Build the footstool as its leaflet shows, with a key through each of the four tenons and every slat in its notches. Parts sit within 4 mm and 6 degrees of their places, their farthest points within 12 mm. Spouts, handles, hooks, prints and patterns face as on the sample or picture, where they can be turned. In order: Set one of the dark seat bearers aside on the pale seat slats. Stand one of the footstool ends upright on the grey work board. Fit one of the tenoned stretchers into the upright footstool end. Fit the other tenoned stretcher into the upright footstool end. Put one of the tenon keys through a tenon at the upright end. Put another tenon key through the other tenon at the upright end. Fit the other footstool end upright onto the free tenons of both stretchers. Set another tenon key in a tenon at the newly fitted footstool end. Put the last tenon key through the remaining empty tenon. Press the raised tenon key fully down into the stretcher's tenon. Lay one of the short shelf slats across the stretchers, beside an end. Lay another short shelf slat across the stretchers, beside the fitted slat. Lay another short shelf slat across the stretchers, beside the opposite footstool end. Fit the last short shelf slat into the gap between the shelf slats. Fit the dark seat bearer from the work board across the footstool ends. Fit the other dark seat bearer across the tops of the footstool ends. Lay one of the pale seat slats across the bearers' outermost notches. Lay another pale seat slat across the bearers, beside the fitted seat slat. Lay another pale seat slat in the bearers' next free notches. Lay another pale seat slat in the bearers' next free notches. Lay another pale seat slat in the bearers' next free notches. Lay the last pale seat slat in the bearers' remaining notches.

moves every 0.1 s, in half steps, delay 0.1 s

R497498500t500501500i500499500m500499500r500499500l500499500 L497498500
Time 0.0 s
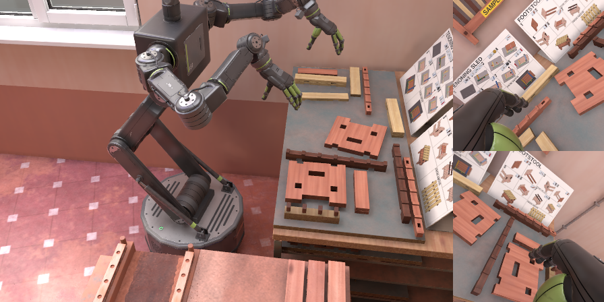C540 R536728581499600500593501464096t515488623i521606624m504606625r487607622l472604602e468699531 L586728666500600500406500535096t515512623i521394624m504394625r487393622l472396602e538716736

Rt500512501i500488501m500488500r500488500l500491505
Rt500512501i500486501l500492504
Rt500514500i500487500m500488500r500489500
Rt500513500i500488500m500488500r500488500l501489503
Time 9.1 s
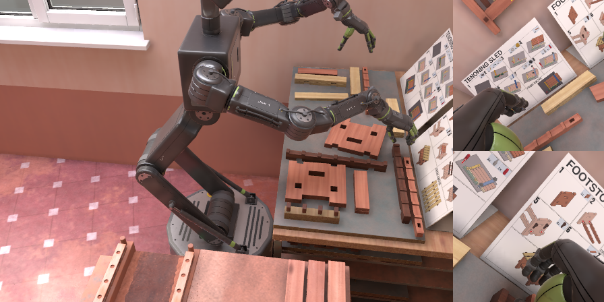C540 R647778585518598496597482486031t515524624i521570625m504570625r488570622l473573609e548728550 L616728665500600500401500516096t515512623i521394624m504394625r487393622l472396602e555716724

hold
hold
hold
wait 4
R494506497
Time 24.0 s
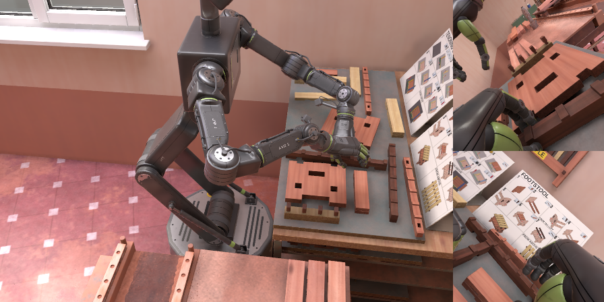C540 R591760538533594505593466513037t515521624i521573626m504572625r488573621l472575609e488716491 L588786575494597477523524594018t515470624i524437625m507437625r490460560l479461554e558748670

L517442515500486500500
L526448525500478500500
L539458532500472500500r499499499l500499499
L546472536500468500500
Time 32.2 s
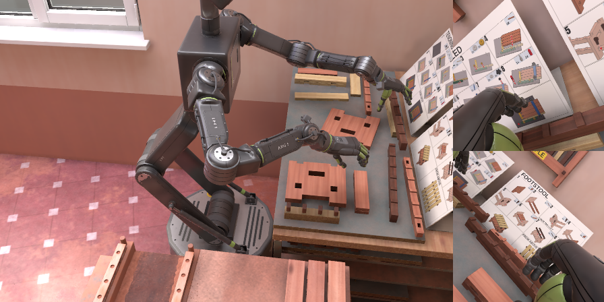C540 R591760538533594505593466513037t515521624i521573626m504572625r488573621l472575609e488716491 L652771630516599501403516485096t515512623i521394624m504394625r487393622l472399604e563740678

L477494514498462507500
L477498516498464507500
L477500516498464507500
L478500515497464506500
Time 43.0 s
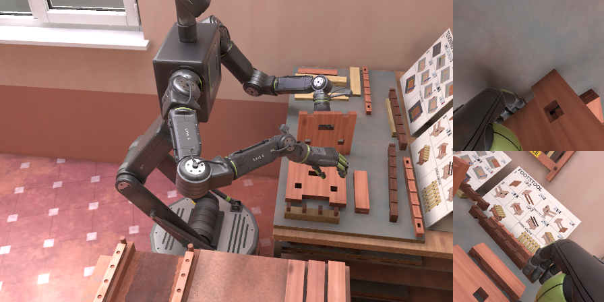C540 R572760526533594505593466513037t515521624i521573626m504572625r488573621l472575609e469716479 L582778590493499400501400501091t515505624i521399625m503399625r487399622l472405607e519769674

L499498501
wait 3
L499498501t500467501i500521503m500511501r501507501
Lt500489502i500507502m500504501r500502501
L498498504500500500500t500501500i500499500m500499500r500499500l500499500
Lt500503500i500497500m500497500r500497500l500497499
L499498501t500503499i500496499m500496499r500496500l500496498
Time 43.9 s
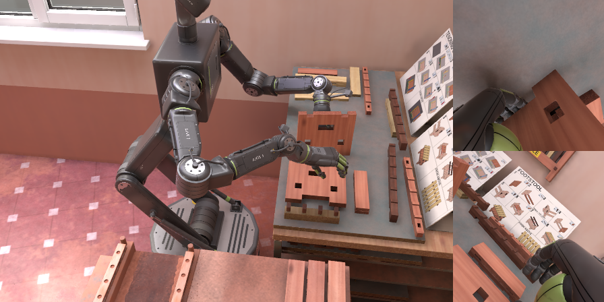C540 R572760526533594505593466513037t515521624i521573626m504572625r488573621l472575609e469716479 L582778590493499400501400501095t514508624i521397625m504398625r487398622l472405607e519769674

Lm500497500r500496500l500496498
Lm500499500r500499500
Lt500501500l500497498
Ll500496498
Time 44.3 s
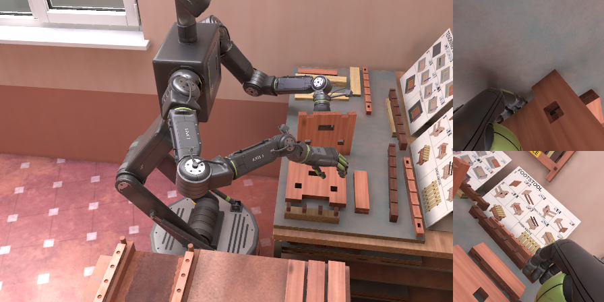C540 R572760526533594505593466513037t515521624i521573626m504572625r488573621l472575609e469716479 L582778590493499400501400501096t514510623i521394624m503394625r487394622l472400605e519769673

hold
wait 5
L498498504
hold
L498498510
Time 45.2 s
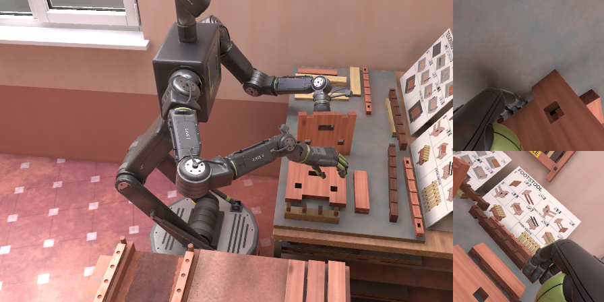C540 R572760526533594505593466513037t515521624i521573626m504572625r488573621l472575609e469716479 L582778590493499400501400501096t514510623i521394624m504395625r487394622l472396603e519769674

L498498513
L498498518
L500496523
L501488527t501501500i500501500
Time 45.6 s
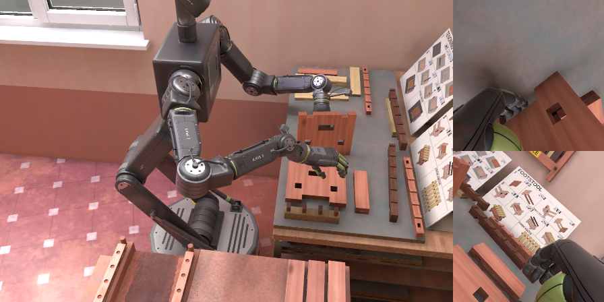C540 R572760526533594505593466513037t515521624i521573626m504572625r488573621l472575609e469716479 L582778593493499400501400501096t514510623i521394624m504395625r487394622l472396603e518769675

L501480527
L499472525
L498468524
L498474518i500500501
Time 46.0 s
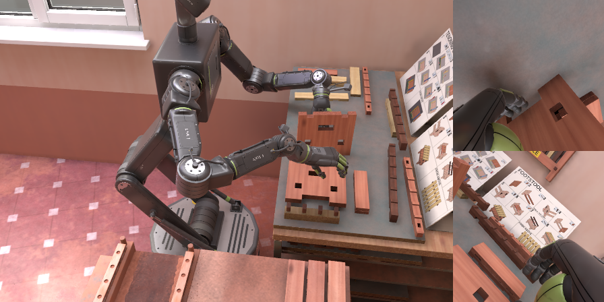C540 R572760526533594505593466513037t515521624i521573626m504572625r488573621l472575609e469716479 L582774598493499400501400501096t515511623i521395624m504395625r487394622l472396603e518768678

L500482511
L500488506
hold
hold
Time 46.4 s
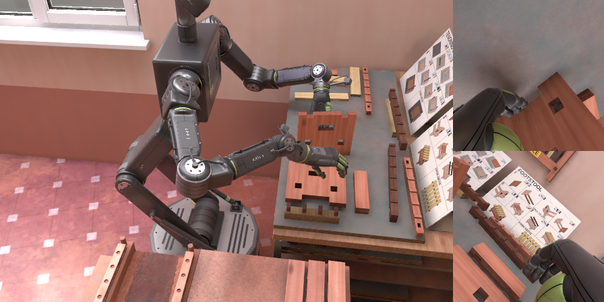C540 R572760526533594505593466513037t515521624i521573626m504572625r488573621l472575609e469716479 L582770600493499400501400501096t515511623i521395624m504395625r487394622l472396603e519767680

hold
hold
hold
L496500501
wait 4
Li501500500m501500500r500508501l500501501
Lt500501500i502500500m502499500r500538496l502520506
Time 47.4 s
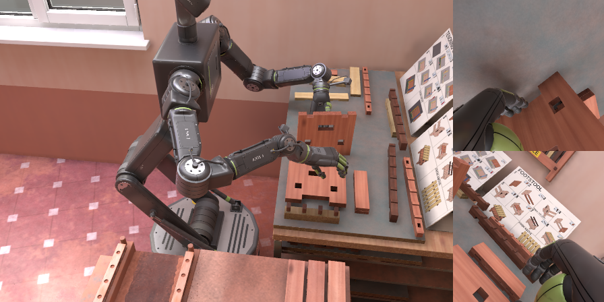C540 R572760526533594505593466513037t515521624i521573626m504572625r488573621l472575609e469716479 L582771600493499400501400501096t515511623i521395624m504395625r487394622l472396603e519767680

Li502499500m502499500r502561470l505551498
Li502499500m502499500r503550450l507560470
Lr502523456l505538453
Lr501504478
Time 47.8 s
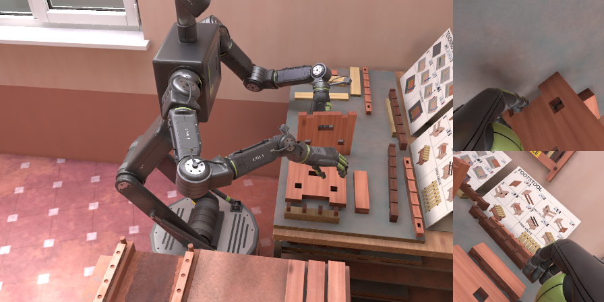C540 R572760526533594505593466513037t515521624i521573626m504572625r488573621l472575609e469716479 L582771600493499400501400501096t515512623i523394624m506394625r489456591l477450598e519767680

Ll500500486
Lr500500498l501500498
L501496504501502499500t500484501i500512501m500512500r500499496l500499497
L505496511504506499500
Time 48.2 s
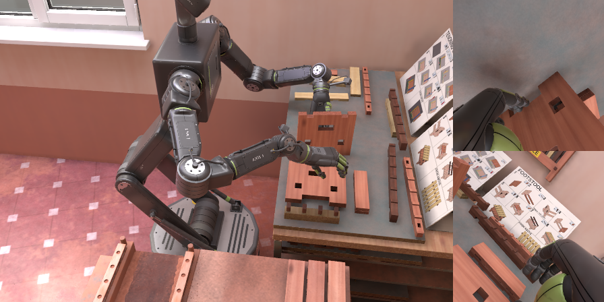C540 R572760526533594505593466513037t515521624i521573626m504572625r488573621l472575609e469716479 L582771600493499400501400501096t515512623i524394624m506394625r490460569l479462563e519767680

L512496521509510497500t500487500i500512500m500512500
L521494530514516497500t500488500i500511500m500512500
L529492539520522498500t500485500i500512500m500512500
L534492547523526495500t500486500i500512500m500512500
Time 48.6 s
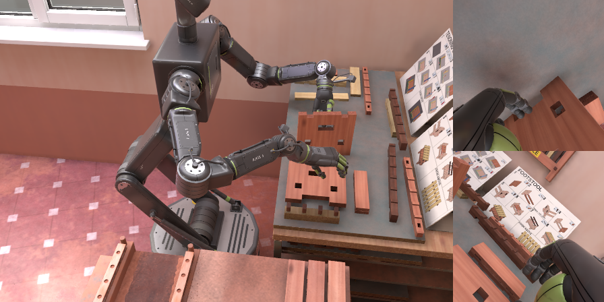C540 R572760526533594505593466513037t515521624i521573626m504572625r488573621l472575609e469716479 L585770604485506401500400494068t515493624i524411625m506410625r490460566l478461560e524763681

L534492550526526492500t500489500i500512500m500512500
L536492549526526492500t500491500i500512500m500512500
L536492549524528491500t500499500i500502500m500502500
L536492549524528488500t501485496i499508498m500508497r500500498l500500498
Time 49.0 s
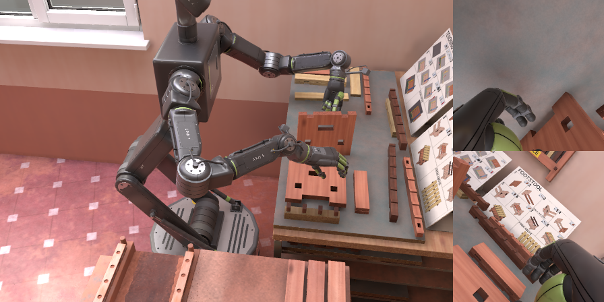C540 R572760526533594505593466513037t515521624i521573626m504572625r488573621l472575609e469716479 L592770615467524409493403477036t515477624i524427626m506426625r490460566l478461560e536751681

L536494549524526488500t500497499i500503499m500503499r500501500l501500500
L534496547523526486500t502484496i499510498m500510498r500500499l501500499
L532496547523528486500t500505502i500500501m500501502r500500501l500500501
L532496547522528485500t501494499i500503500m500503500r500499500l500500499
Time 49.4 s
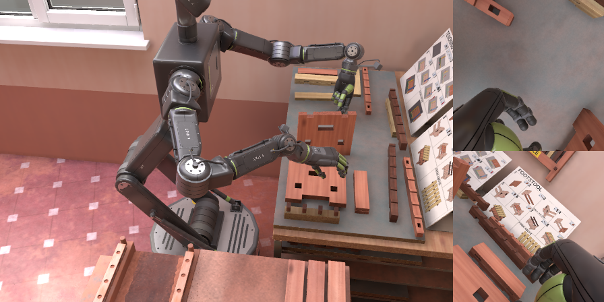C540 R572760526533594505593466513037t515521624i521573626m504572625r488573621l472575609e469716479 L599769626452542423478409464020t515468622i523434624m506433624r490460565l479461559e545737679

L533496546520526483500t499509502i501497501m500498501r500500501l500500501
L533498546519526482500
L533500546519528479500m500498501
L532500547519528479500
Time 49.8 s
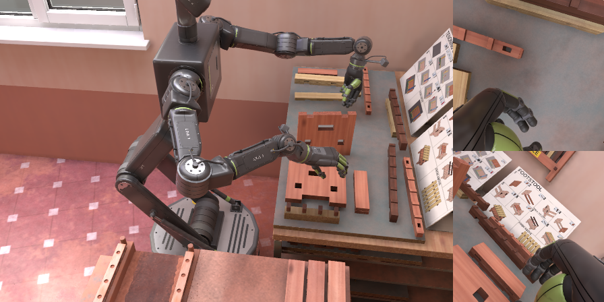C540 R572760526533594505593466513037t515521624i521573626m504572625r488573621l472575609e469716479 L607770637444559442460419457023t515471624i524433625m506433625r490460566l479461559e549726675

L532500547517526481500
L530502546516526479500
L530502546515528478500
L529502547513528476500
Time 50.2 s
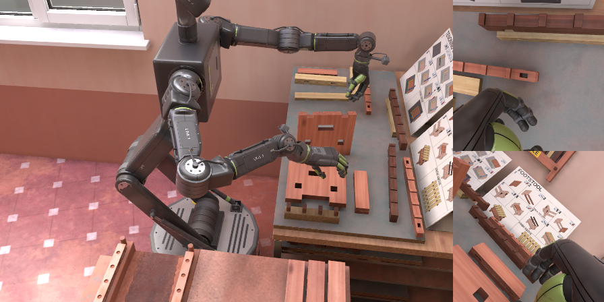C540 R572760526533594505593466513037t515521624i521573626m504572625r488573621l472575609e469716479 L614771648444574462440432458027t515474624i524433625m506432625r490460566l479461560e551721673

L529500547510526476500
L529502550510526476500
L527502549509526475500
L527504549509526475500
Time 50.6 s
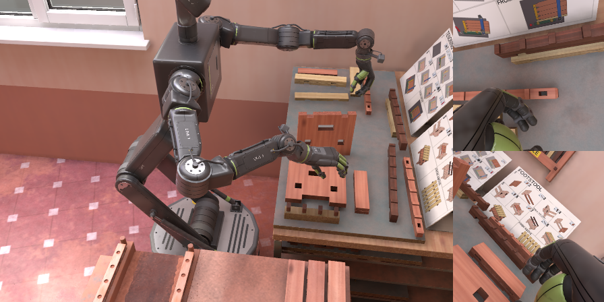C540 R572760526533594505593466513037t515521624i521573626m504572625r488573621l472575609e469716479 L621772659452585481422448467027t515474624i524433625m506432625r490460566l479461560e551721678

L527504549506526475500
L527502549506528475500
L527504549505528473500
L527504549502526473500e485508539
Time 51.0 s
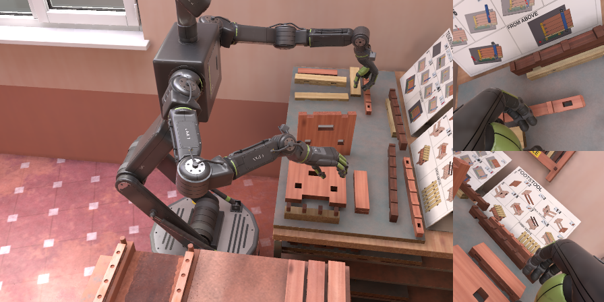C540 R572760526533594505593466513037t515521624i521573626m504572625r488573621l472575609e469716479 L628773670466594495408465482027t515474624i524433625m506432625r490460566l479461560e548724686

L526508550501526475500e485508536
L527512552501526475500
L526518547498526474500
L522520543498524477500
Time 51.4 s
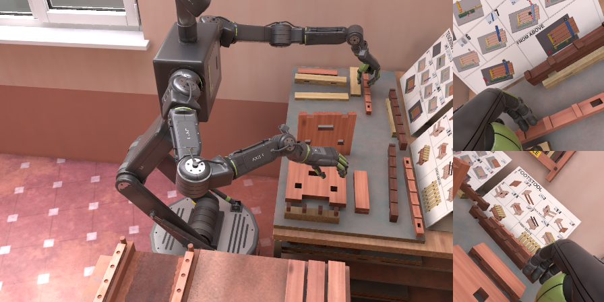C540 R572760526533594505593466513037t515521624i521573626m504572625r488573621l472575609e469716479 L636776681484599501401484501027t515474624i524433625m506432625r490460566l479461560e544726694

L518518536499518482500
L512514524499510487500
L505508514499506493500
hold
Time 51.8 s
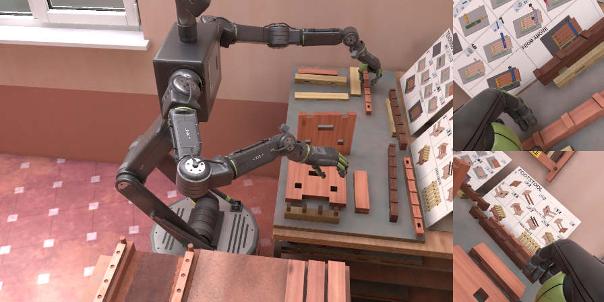C540 R572760526533594505593466513037t515521624i521573626m504572625r488573621l472575609e469716479 L641780689498600501401497515027t515474624i524433625m506432625r490460566l479461560e543728696

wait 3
L497498500
hold
L497498497
hold
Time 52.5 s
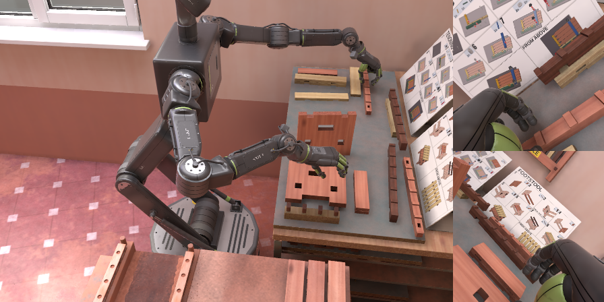C540 R572760526533594505593466513037t515521624i521573626m504572625r488573621l472575609e469716479 L641781689499600501401499516027t515474624i524433625m506432625r490460566l479461560e543729696

hold
hold
L497502500
L496508501499500499500
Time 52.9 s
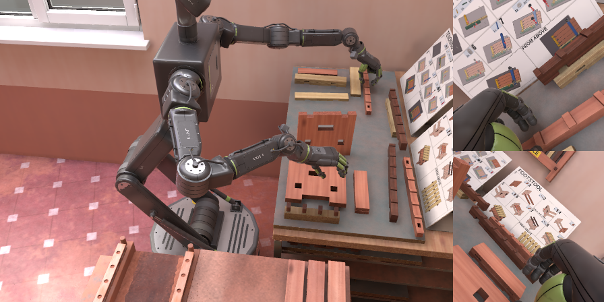C540 R572760526533594505593466513037t515521624i521573626m504572625r488573621l472575609e469716479 L641781689499600501401499516027t515474624i524433625m506432625r490460566l479461560e543729696

L494516500
L496520501500498497500
L496522501
L496522501
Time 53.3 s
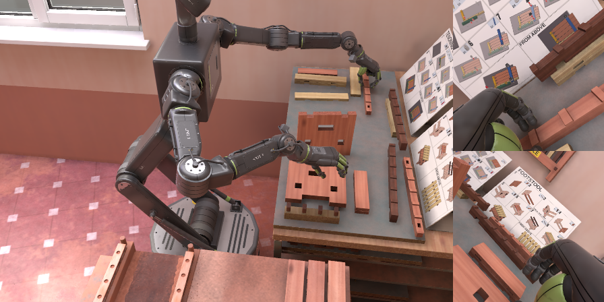C540 R572760526533594505593466513037t515521624i521573626m504572625r488573621l472575609e469716479 L641785689500600501401500516027t515474624i524433625m506432625r490460566l479461560e542731696

L497516500
L499508499
hold
hold
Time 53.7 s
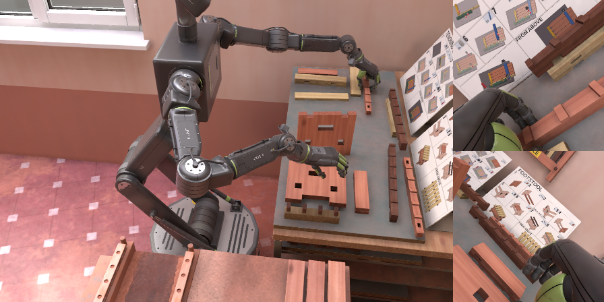C540 R572760526533594505593466513037t515521624i521573626m504572625r488573621l472575609e469716479 L641788689500600501401500516027t515474624i524433625m506432625r490460566l479461560e542732695

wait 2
Rt500496500i500505500m500505500r500505500l500505500 Lt500496500i500504500m500505500
hold
Lt500496500i500504500m500505500
Rt500498500 Lt500496500i500505500m500500499
Lt500501500
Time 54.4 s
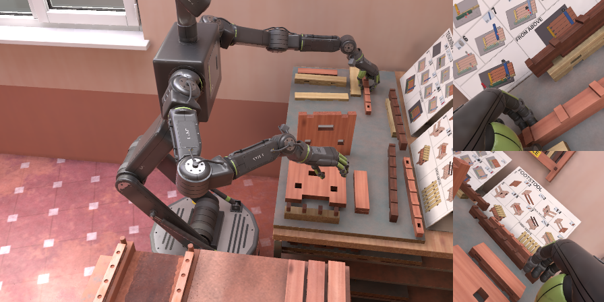C540 R572760526533594505593466513045t515517624i521577626m503577625r488577621l472579609e469716479 L641788689500600501401500516020t515471624i524436625m506436626r490460566l479461560e542732695

Lt501495499i499502500m500504499
Lt501485496i498505498m499508498r500500497l500500498
Lt502477492i498509496m499511496
R500498503501500501500 L497496500t503476491i499510496m499511495r500500497l501500497
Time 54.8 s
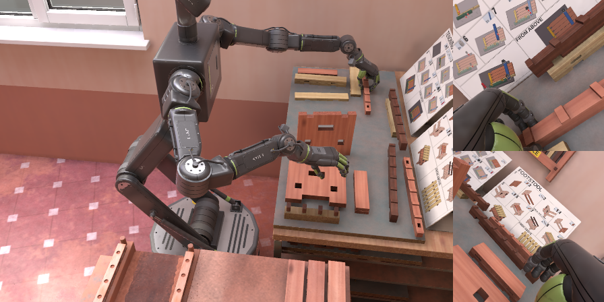C540 R572760526533594505593466513046t515516624i521578626m503577625r488578621l472579609e469716479 L641788689500600501401500516018t515471624i523438626m506438625r490460565l479461559e542732695

R501498510506500503500 L497492500i499511496m500512495r500500497
R507498521511502506500 L499484501r500500497l501499498
R513500534518502507500 L499474501t502477492r500500497l500500498
R519502543524502510500 L496462496r500500497l500500498
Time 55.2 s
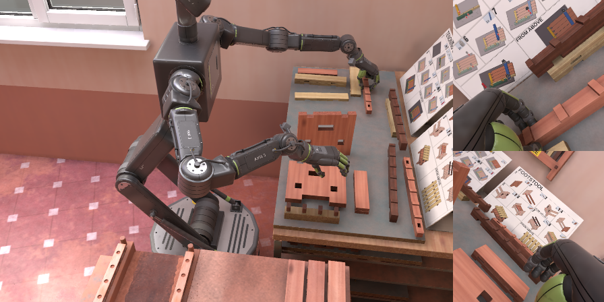C540 R573760529531595509594468511046t515516624i521578626m503577625r488578621l472579609e471717480 L640788689500600501401500516016t516469624i524438625m507438625r490460561l479460556e542732696

R523506550528502512500 L487452490
R521508554529502513500 L476452478r500499498l500499498
R520510556531502512500 L461458462500498500500
R523514556531504512500 L445466448499496501500e471506542
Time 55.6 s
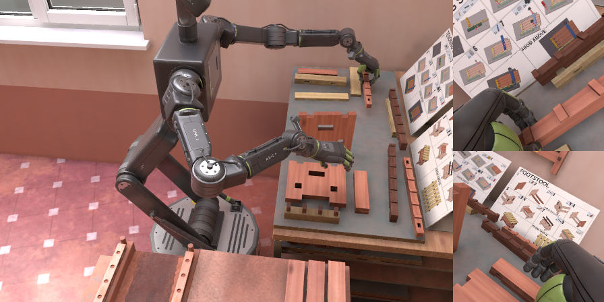C540 R578762540523593527597475504046t515516624i521578626m503577625r488578621l472579609e480720483 L638779687500600501401500516016t515469624i524438625m507438625r490460558l479460553e539731701

R524518554532504511500 L433474436499494501500m499513495r499499498l500499498e471508539
R521520554532502511500 L429482429500494500500e474512528
R521524554532502511500 L428488425500496500500e480514517
R523524553532504511500 L429490426499496501500r500498499e484512510
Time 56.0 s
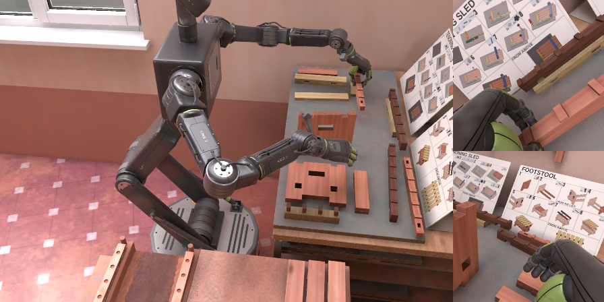C540 R583766553515586549599484497046t515516624i521578626m503577625r488578621l472579609e488726487 L626774674501600501401500512016t515469624i524438625m507438625r490459556l478459551e533733710

R521528554532504508500 L428494428499494501500
R521528554532504508500 L428500428499494501500
R521530554532504508500 L427504426499494501500
R520528550530502505500 L432508429
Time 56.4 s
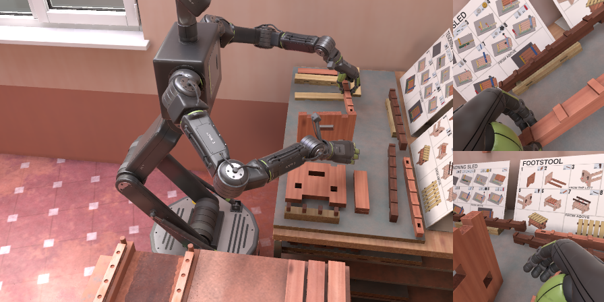C540 R588772566511572568599493491046t515516624i521578626m503577625r488578621l472579609e494733494 L611773658501600500400501508016t515469624i524438625m507438625r490457555l478458551e529737711

R516530543527502505500 L441510438500496500500
R512526533520502503500e518522524 L453508451
R507520521513502502500 L465506467500498503500
R501510510 L481502483
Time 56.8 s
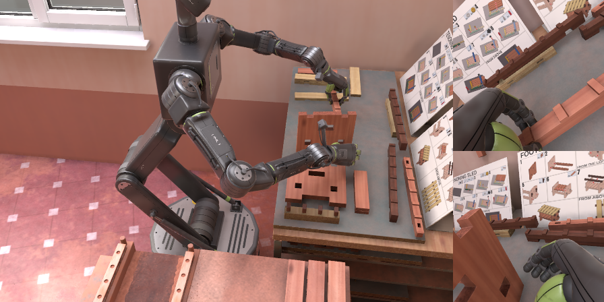C540 R592778576509558581599499489046t515516624i521578626m503577625r488578621l472579609e499740500 L598776645501600500400501504016t515469624i524438625m507438625r490457555l478458551e529742708

R500502503 L492498494500500500500
hold
hold
R497498500
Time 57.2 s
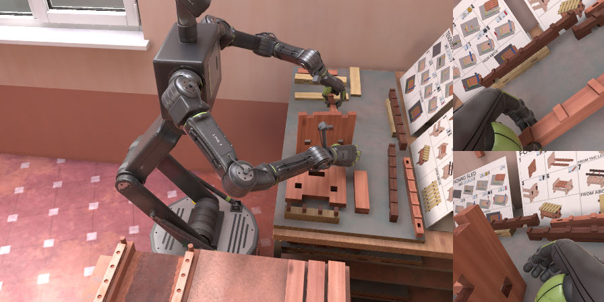C540 R593779577510556582599500488046t515516624i521578626m503577625r488578621l472579609e500741502 L596776642500600500400500504016t515469624i524438625m507438625r490457555l478458551e529743706

hold
hold
R496498498
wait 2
Lt501478492m499513494
hold
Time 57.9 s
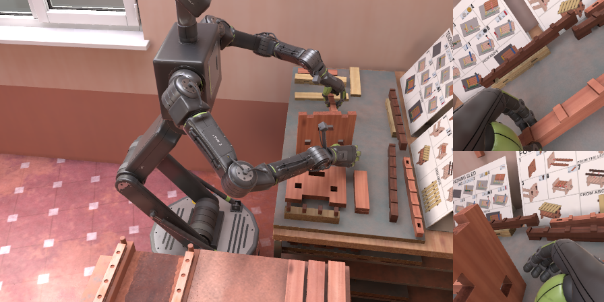C540 R593779577510556582599500489046t515516624i521578626m503577625r488578621l472579609e499741501 L596776642500600500400500504016t515469624i524438625m507438625r490457555l478458551e529743706

hold
R497496503 L499498496
L499498493501500499500
R497496506 L499498487504500499500
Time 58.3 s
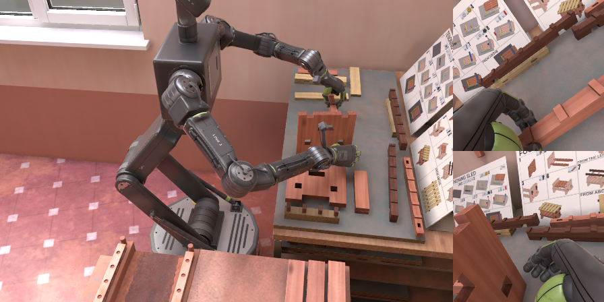C540 R593779577510556582599500488046t515516624i521578626m503577625r488578621l472579609e499741501 L596777642500600501400500504016t515469624i524438625m507438625r490457555l478458551e529743706

R497498508 L500498483504500499500
R497498508 L502498482504500499500e513496482
R497496508 L500498483504500499500
R497496508501502499500 L499500487
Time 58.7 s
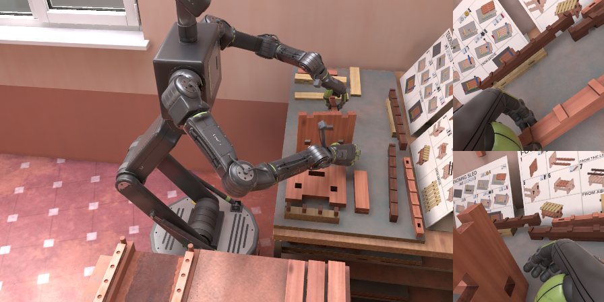C540 R593779578510556582599500488046t515516624i521578626m503577625r488578621l472579609e500741502 L596777638501600504400501504016t515469624i524438625m507438625r490457555l478458551e532743703

R497498508 L499500493501500499500i498510497m498514493
R497496508 L499496496501500499500
R497496508
R497496506
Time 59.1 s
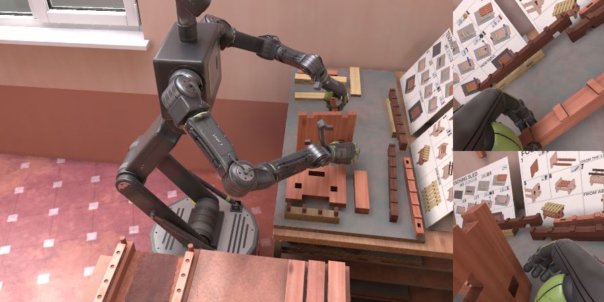C540 R593779580511555583599500488046t515516624i521578626m503577625r488578621l472579609e500742503 L596777637502600505400501504016t515470624i523438625m506438625r490457555l478458551e533743701

R498496504
hold
R497498500
hold
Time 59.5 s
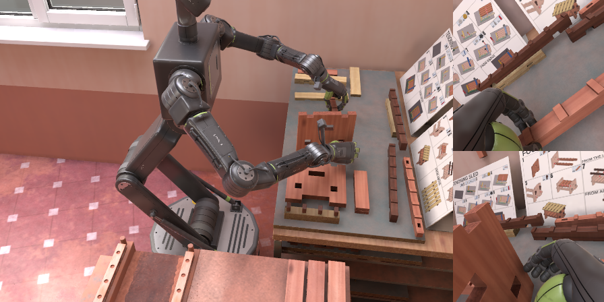C540 R593779581510555583599500488046t515516624i521578626m503577625r488578621l472579609e500742503 L597777637502600505400501504016t515470624i523438625m506439625r490457555l478458551e533743701

hold
hold
L497496500499502501500
L499496499497504500500
L499496499497504500500
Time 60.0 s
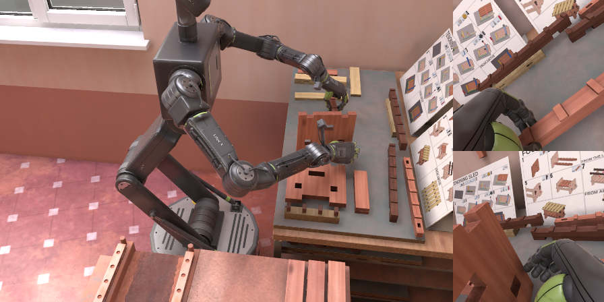C540 R593779581510555583599500488046t515516624i521578626m503577625r488578621l472579609e500742503 L596777637501600505400501505016t515470624i523438625m506439625r490457555l478458551e533743701

L497496497497504500500
L497496500497502500500
L497496500t500478492
hold
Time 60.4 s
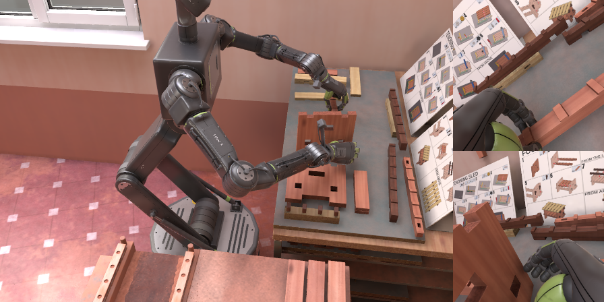C540 R593779581510555583599500488046t515516624i521578626m503577625r488578621l472579609e500742503 L596777636501600503400501507016t515470624i523438625m506439625r490457555l478458551e532743702

hold
hold
L499496499
R499498501 L499496496499500501500
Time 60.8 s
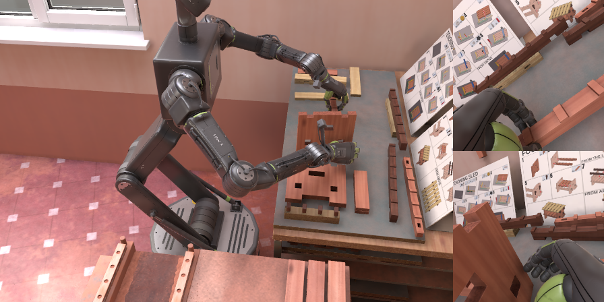C540 R593779581511555583599500488046t515516624i521578626m503577625r488578621l472579609e500742503 L596777636501600502400501507016t515470624i523438625m506438625r490457555l478458551e532743702

L497496494
L499496493
L497496491
L497496491
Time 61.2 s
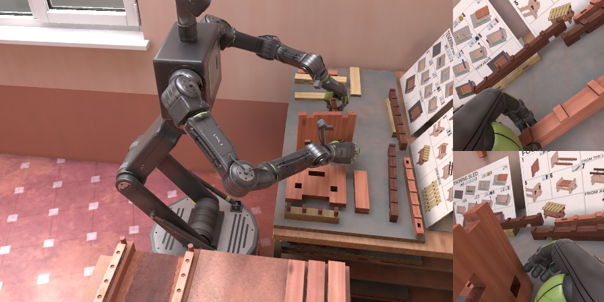C540 R593779581511555583599500488046t515516624i521578626m503577625r488578621l472579609e500742503 L596777635500600502400500507016t515470624i523438625m506438625r490457555l478458551e533743701

R497498503 L497496491
R497498506 L499498493
R498498507 L497498491
R498498507501500501500 L497496489499500499500
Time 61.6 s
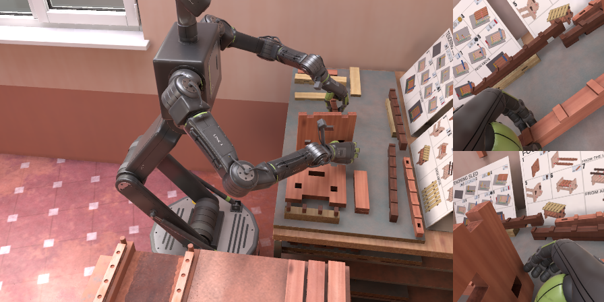C540 R593779581511556583599499488047t514516624i521578626m503577625r488578621l472579609e500742503 L596777633501600502400500507016t514470624i523438625m506439625r490457555l478458551e533744700

R498498507 L497496489
R498498510
R497498511500500500500t502501500
R497500511t503501500i501500500 L496496493
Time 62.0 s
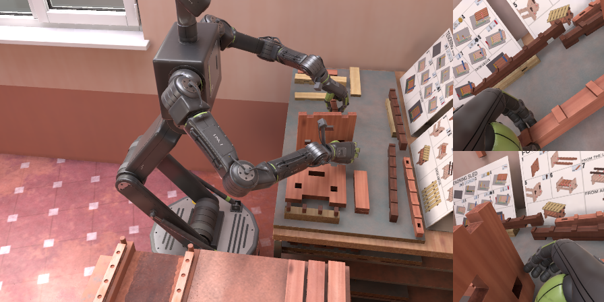C540 R593779581511555583599500487047t513516624i520577626m503577625r488578621l472579609e500742503 L597777633501600502400501506016t513470624i523438625m506439625r490457555l478458551e533744699

hold
Rt504501500
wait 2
R497498511t504502500i501500499 L496496490t506468487i498515495m500518491
L496496487t507464484i498517493m500520489
